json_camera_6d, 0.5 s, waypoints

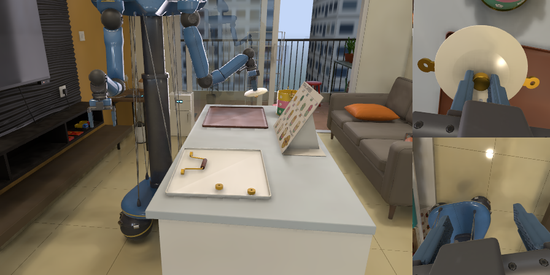R -500 -65 1488, 2 96 29, -98 7 -17, 94. L 318 -322 2001, 24 89 39, -11 42 -90, 25. Base. Camera 1361, -1 -94 -34
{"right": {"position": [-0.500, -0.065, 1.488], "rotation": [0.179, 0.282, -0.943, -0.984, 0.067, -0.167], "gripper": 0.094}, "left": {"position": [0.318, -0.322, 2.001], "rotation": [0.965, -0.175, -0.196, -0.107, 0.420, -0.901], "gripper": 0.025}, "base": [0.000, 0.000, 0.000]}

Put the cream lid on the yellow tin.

{"right": {"position": [-0.500, -0.065, 1.488], "rotation": [0.179, 0.282, -0.943, -0.984, 0.067, -0.167], "gripper": 0.094}, "left": {"position": [0.492, -0.360, 1.960], "rotation": [0.988, -0.046, -0.149, -0.123, 0.357, -0.926], "gripper": 0.000}, "base": [0.000, 0.000, 0.000]}
